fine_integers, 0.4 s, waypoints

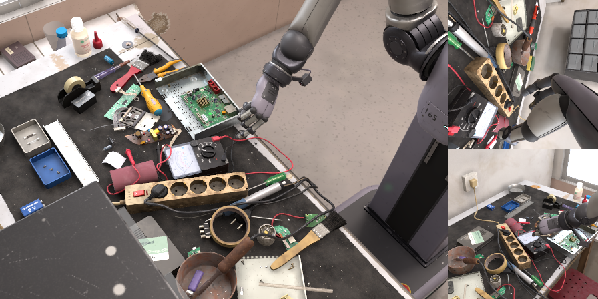R 448 -263 157, 46 -41 -79, 66 75 0, 41, tips 12 2 105, 13 76 105, 5 36 62, -8 34 55. Camera 938 275 997, -39 -47 -79, -80 59 4
44794,-26279,15664,8856,23442,-3050,4117,1248,227,10452,1251,7570,10535,539,3639,6210,-804,3421,5497

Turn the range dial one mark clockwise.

done
